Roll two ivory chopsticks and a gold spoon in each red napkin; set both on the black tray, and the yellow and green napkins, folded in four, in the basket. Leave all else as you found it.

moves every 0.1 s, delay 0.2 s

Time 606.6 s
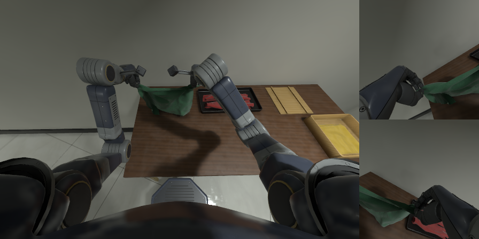C558 R517594358494598521506479598001t516542622i521556624m504559624r487555622l473558610e570605301 L452595358506598521505521402000t516458622i521444624m504442624r488445621l472444610e439619288 E500557

R503477490503498500500 L502477490503502499500
R502479490503498500500 L502479491503502499500
R502481491503498500500 L501481492503502500500
R502484493502498500500 L501484493
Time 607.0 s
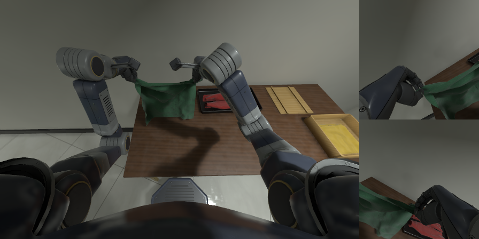C558 R518584354493596526503474597001t516542622i521556624m504559624r487555622l473558610e571600305 L453584354507596526502526403000t516458622i521444624m504442624r488445621l472444610e438614294 E500557

R502487494502499500500 L501488493502501500500
R501491495 L501491495
R501495497501500500500 L500494497
R501497498 L500497498
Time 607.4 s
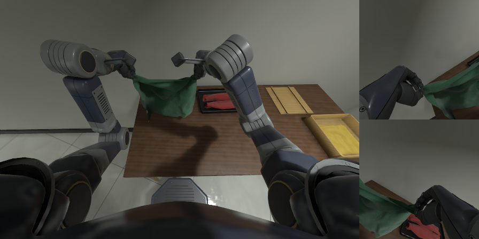C558 R519577352492595529501471596001t516542622i521556624m504559624r487555622l473558610e571597307 L453578352508595529500529404000t516458622i521444624m504442624r488445621l472444610e438611298 E500557

hold
hold
hold
hold
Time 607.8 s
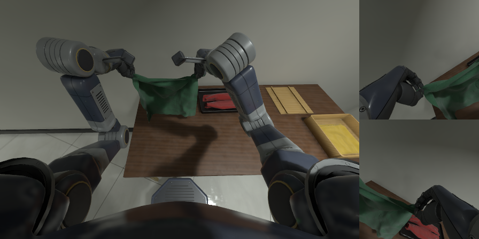C558 R519576351492595530501470596001t516542622i521556624m504559624r487555622l473558610e571596308 L453577352508595529499529404000t516458622i521444624m504442624r488445621l472444610e438610299 E500557

L500499499501500500500
hold
hold
hold
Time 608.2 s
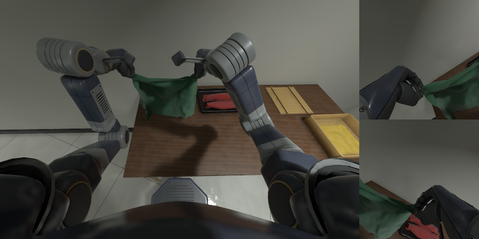C558 R519576351492595530501470596001t516542622i521556624m504559624r487555622l473558610e571596308 L453577352508595529499530404000t516458622i521444624m504442624r488445621l472444610e438610299 E500557

hold
hold
hold
hold
